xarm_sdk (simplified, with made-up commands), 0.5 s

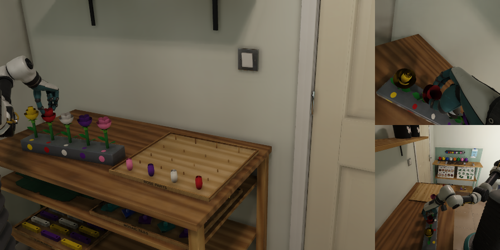R 696 -131 186, 0 -1 -100, 88 -47 0, 33, tips 16 21 124, 24 69 126, 6 69 125, -10 41 60, -22 40 54. Base. Camera -880 -610 693, 93 -5 -37, -7 -100 -5
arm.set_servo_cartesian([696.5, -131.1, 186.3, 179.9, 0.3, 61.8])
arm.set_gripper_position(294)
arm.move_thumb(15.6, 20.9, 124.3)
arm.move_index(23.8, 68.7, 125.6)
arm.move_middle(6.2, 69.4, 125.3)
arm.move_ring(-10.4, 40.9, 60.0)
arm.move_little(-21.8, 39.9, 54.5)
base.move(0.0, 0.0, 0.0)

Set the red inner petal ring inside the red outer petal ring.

arm.set_servo_cartesian([695.8, -131.2, 175.3, 179.8, 0.3, 61.8])
arm.set_gripper_position(162)
arm.move_thumb(16.0, 26.6, 123.4)
arm.move_index(23.1, 65.7, 124.6)
arm.move_middle(6.2, 66.6, 124.5)
arm.move_ring(-10.5, 41.0, 59.7)
arm.move_little(-21.4, 39.9, 54.4)
base.move(-0.1, 0.2, 0.0)
